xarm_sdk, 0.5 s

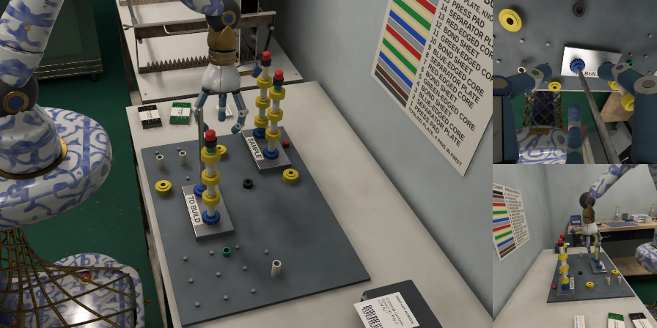R 487 12 202, -5 -20 -98, -25 -94 21, 61, tips 0 -39 147, 34 19 147, -33 19 146. Base. Camera 313 -898 913, 19 72 -67, 97 -22 4
arm.set_servo_cartesian([486.9, 12.4, 202.3, 167.9, -0.1, -14.8])
arm.set_gripper_position(365)
arm.move_thumb(0.0, -38.8, 146.8)
arm.move_index(33.5, 18.9, 146.6)
arm.move_middle(-33.4, 18.9, 146.4)
base.move(0.0, 0.0, 0.0)

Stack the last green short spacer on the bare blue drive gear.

arm.set_servo_cartesian([549.7, -65.3, 211.3, 179.3, -0.1, -12.4])
arm.set_gripper_position(367)
arm.move_thumb(0.0, -39.2, 146.4)
arm.move_index(33.8, 18.8, 146.5)
arm.move_middle(-33.5, 19.1, 146.3)
